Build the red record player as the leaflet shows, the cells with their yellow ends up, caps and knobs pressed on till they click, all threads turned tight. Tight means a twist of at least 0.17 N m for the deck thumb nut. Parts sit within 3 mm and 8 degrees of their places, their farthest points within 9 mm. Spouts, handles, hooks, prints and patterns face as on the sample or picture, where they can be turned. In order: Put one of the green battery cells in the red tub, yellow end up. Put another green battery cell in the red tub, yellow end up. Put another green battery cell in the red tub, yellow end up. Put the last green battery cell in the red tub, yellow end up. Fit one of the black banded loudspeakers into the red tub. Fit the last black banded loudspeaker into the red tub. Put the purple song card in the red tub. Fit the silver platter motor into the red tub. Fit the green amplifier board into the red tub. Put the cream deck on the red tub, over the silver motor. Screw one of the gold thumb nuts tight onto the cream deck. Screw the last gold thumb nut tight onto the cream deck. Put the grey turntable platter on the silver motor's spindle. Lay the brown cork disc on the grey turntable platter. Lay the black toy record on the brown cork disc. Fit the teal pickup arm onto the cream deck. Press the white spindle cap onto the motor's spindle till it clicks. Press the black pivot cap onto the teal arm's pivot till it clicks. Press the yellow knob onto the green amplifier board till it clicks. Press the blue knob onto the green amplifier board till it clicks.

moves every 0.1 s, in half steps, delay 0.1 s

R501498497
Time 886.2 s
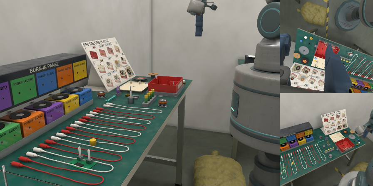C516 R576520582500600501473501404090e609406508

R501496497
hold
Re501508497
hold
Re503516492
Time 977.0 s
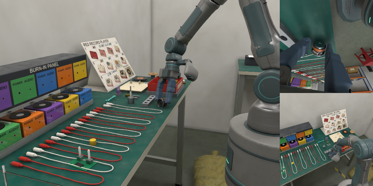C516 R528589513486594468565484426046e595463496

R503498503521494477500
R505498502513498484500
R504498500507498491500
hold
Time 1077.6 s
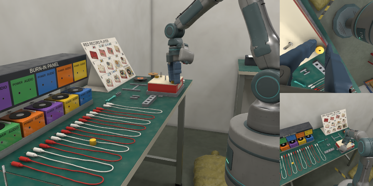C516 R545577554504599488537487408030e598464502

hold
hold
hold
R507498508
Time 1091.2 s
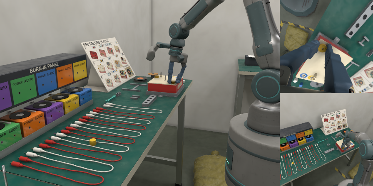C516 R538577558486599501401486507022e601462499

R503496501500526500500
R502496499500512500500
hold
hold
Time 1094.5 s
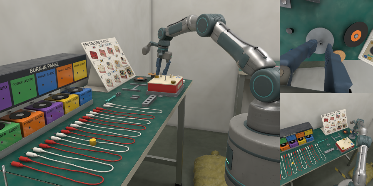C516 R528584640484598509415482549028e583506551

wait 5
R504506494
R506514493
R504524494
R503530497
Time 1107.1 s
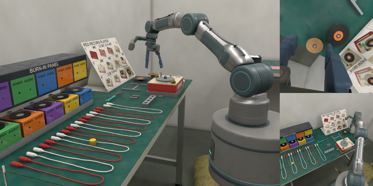C516 R511575651488599499401488500077e568505567

R499514520
R500512506
hold
hold
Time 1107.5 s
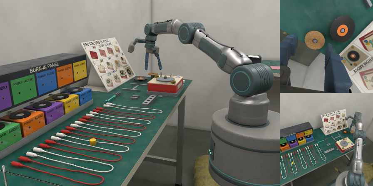C516 R511579655488599500401488497077e566516573

hold
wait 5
R502506495
R503514492
R503526492
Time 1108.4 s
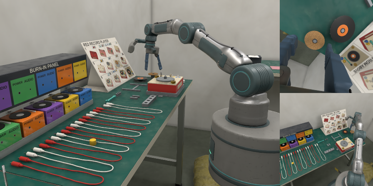C516 R511580655488599500401488498077e566515573

R504530494
R507526495
R509514496
R509502496
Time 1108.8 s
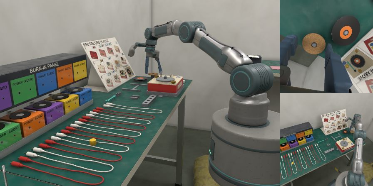C516 R511586655488599500401488497077e567514572

hold
hold
hold
R501498497500500500476
hold
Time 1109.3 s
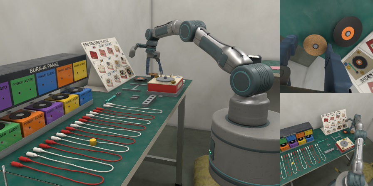C516 R512587655488599500401488497077e567513572

hold
hold
hold
hold
R501496497500500500492
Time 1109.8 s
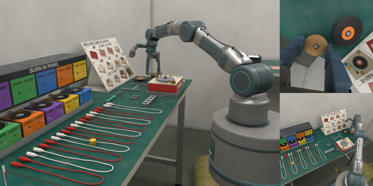C516 R512587655488599500401488498060e567514572

hold
hold
R501482497
R500466496
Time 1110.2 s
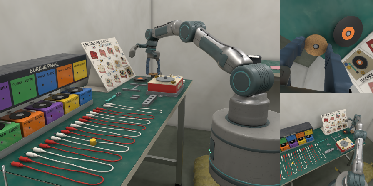C516 R512587655488599500401488498060e567514573

R502442488
R506426476
R510420451
R515428423
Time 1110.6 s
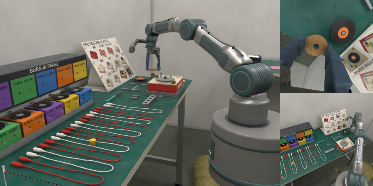C516 R512577653488599500401488498060e568510570

R517448403
R520468393
R518488387
R519494385500500500500
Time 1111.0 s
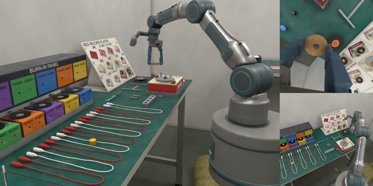C516 R515567636488599500401488497060e573488555

R519498387
R519496387
R519498387
R519496387
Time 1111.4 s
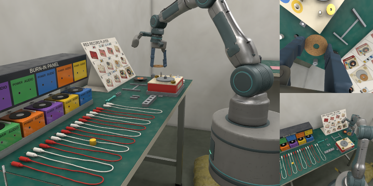C516 R519566613488599501401488498060e579473539

R519498391
R517498396
R515500408
R515500419
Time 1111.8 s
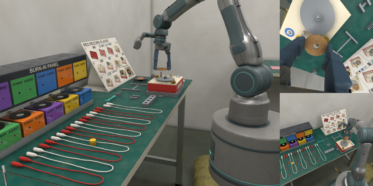C516 R522567591488599501401488498060e586465524

R512502437
R507504454
R506504472
R504504483
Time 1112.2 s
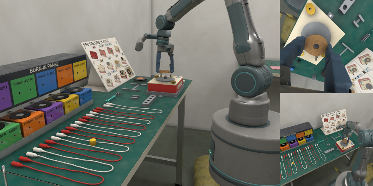C516 R524567578488599501401488498060e590461516

hold
hold
hold
hold
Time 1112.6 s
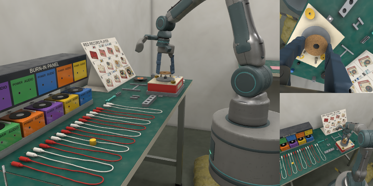C516 R524568576488599500401488498060e591461515

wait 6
R503504497
R504512494501498497500
R506514493500498496500
R504512494
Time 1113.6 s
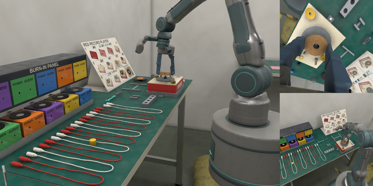C516 R525570576489599500401489497060e590461515

R503510497
R501508497
R502506499500500500500
R501506497
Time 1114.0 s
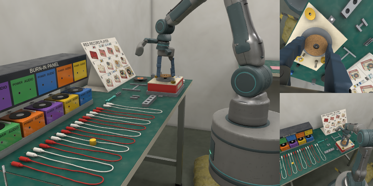C516 R525573576490599500401490497060e589462516

R501508497
R501506497
R501504497
R501502497
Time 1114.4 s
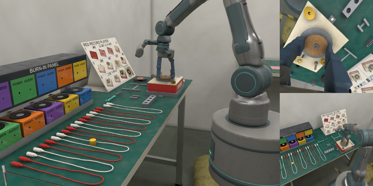C516 R525574576490599500401490497060e589462517

hold
R502498499
hold
hold
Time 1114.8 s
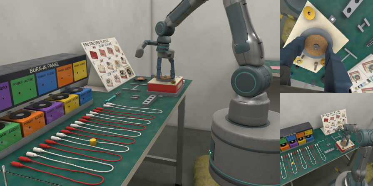C516 R525575576490599500401490497060e588462517

hold
R499496496500500500512
R497496497
R497498497
R497496499
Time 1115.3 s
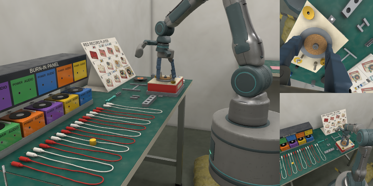C516 R524575575490600500401490497072e588462517

R499482498
R500466500500502500500
R495450515501510502500
R487444537503522501500
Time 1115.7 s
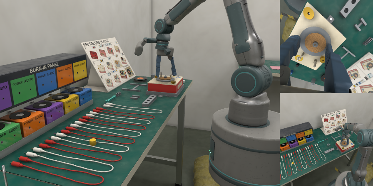C516 R524571576490599500401490498072e589462516

R477456572503542503500
R468476597503558503500
R463492612503564503500
R461496612506566504500
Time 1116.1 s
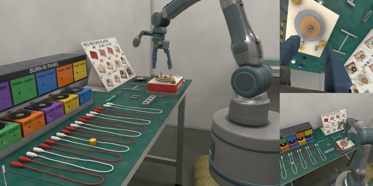C516 R519563592489599505405488529072e586464521

R463496612506566504500
R463496612506568504500
R462498614506566504500
R463498614506566504500
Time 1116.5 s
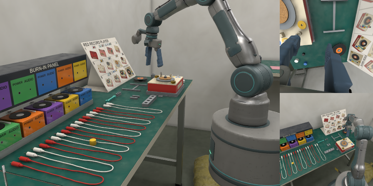C516 R511563615491599512429485568072e577472535

R463500614509566505500
R463504612509566505500
R464520605506564504500
R468540597506558504500
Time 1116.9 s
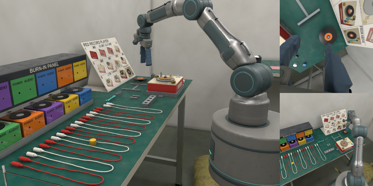C516 R503564638495598518467481593072e567487550

R476562576505544502500
R483572550505530502500
R493564525503516501500
R497548508
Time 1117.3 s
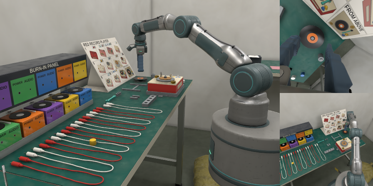C516 R499577652499598521496479598072e558507563

R502530499
R503518497
R503506497
R501500497
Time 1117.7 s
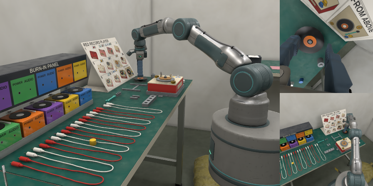C516 R498583653499598521497479598072e557510564

hold
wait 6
R502502495502500499518
R504508494
R503518492
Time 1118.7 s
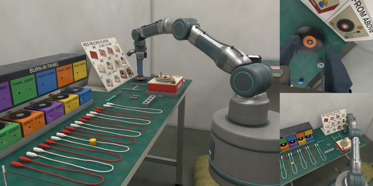C516 R498584653499598522496478598072e557510564

R504524494
R502528495
R502522495
R502514495
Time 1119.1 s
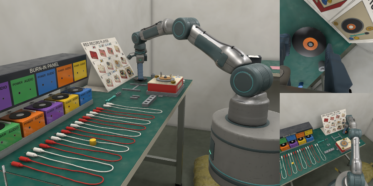C516 R499589652499598522496478598090e557510564

R502502495
hold
hold
hold
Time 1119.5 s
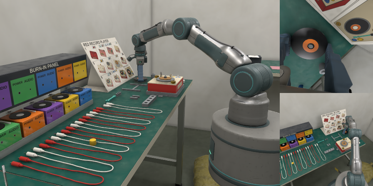C516 R499591651499598522496478598090e557510563

R501498497500500500488
hold
hold
hold
hold
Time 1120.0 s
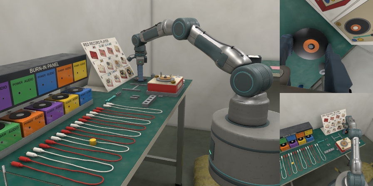C516 R499591651499598522496478598084e557510563

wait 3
R501480497
R501460497
R504432494500494500500
R508414488499484498500
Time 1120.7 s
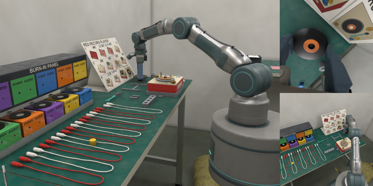C516 R499587651499598522496478598084e557509563

R515406477497466493500
R520412464496448489500
R523434456494434485500
R526458453494430485500
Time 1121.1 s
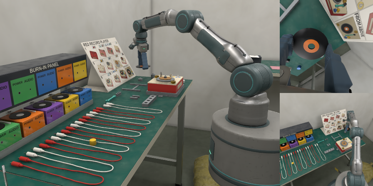C516 R502569646499598520468481593084e560501559

R526480453493430483500
R526488453494430485500
R526494453494428485500
R528496452492428486500
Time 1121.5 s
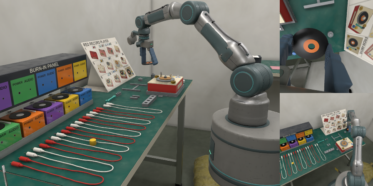C516 R507566637501599516425490566084e564492553

R527496455492428486500
R527496455492430486500
R526498453493430488500
R526498453493428488500
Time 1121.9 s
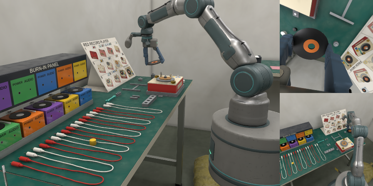C516 R512566629504599513402501521084e568485548

R527496455491428488500
R527496455491428488500
R527496455489430489500
R526496453489430489500
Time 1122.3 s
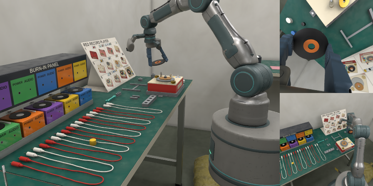C516 R517566620506599511405509470084e571479542

R526496453489430489500
R527498455489428489500
R527496455490428491500
R527498455488428492500
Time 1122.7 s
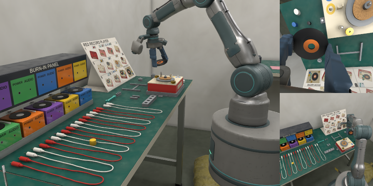C516 R522566611509599507432511427084e575474537

R526496453488428492500
R526496453488428492500
R526496453486430493500
R527496455487430494500
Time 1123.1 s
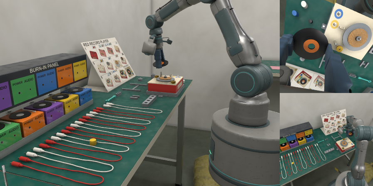C516 R527566602511599505478507403084e578470531

R527498455487430494500
R527496455487428494500
R527498455485428495500
R527498455485428495500
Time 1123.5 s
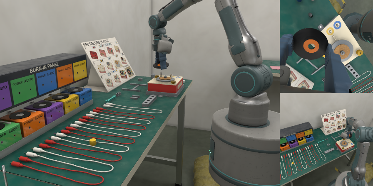C516 R532566593513599502528498404084e582467526

R527498455483430496500
R526496453483430496500
R525498455483430496500
R525498455485430495500
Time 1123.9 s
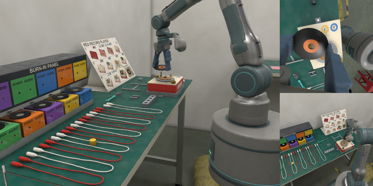C516 R537566584516599498570488430084e586464521

R524500458486434497500
R524500463486442497500
R519502471490456497500
R512502480493468499500
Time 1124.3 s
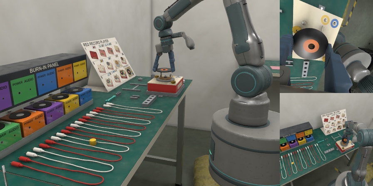C516 R542566576519598497593481469084e589462517

R507504486496480500500
R505504491497488499500
hold
hold
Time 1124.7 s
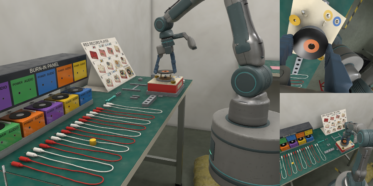C516 R543567574521598497596479482084e589461516

hold
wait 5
R501506497500500506500
R501516497502500510500
R503522497502500510500
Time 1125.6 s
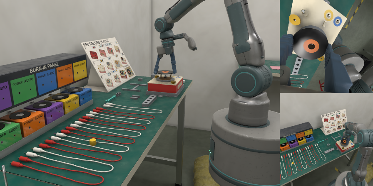C516 R543569574519598497596481482084e589461516

R500522496500500506500
R501516497
R501510497501500502500
R501506497
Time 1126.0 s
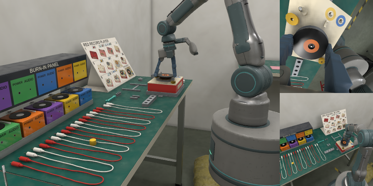C516 R543573574515599497597485482084e590461516

R501506497
R502504499
R502502499
R501500497
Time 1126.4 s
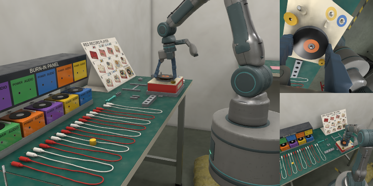C516 R543575574515599497597485482084e590462516

hold
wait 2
R504498499500500500510
hold
R506496498
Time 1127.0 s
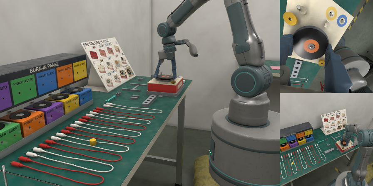C516 R543575574515599497597485482084e589462516

hold
R503488497
R501482497
R501478497
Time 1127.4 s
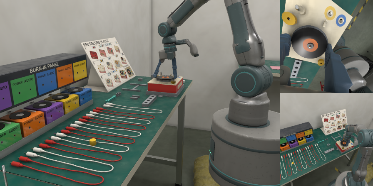C516 R544574574515599497597485482090e590461516

R501480497
R501486497
hold
hold
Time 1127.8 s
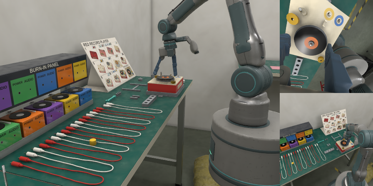C516 R544571574515599497597485482090e591461515

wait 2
R493490494498500501460
R480482487498502501460
R457480474496504500460
R438482462492506501500
